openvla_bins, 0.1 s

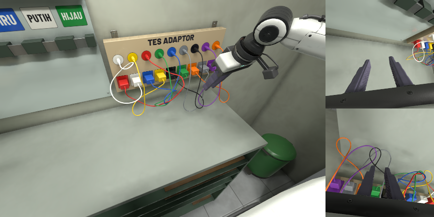R 183 -90 542, -22 35 91, -88 32 -34, 26. L -479 -8 340, 31 10 95, 75 -64 -17, 50. Base. Head -22 43. Camera 496, 0 -73 -68

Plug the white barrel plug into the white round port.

128 128 128 128 128 128 52 117 135 123 127 127 129 100 128 128 128 128 128
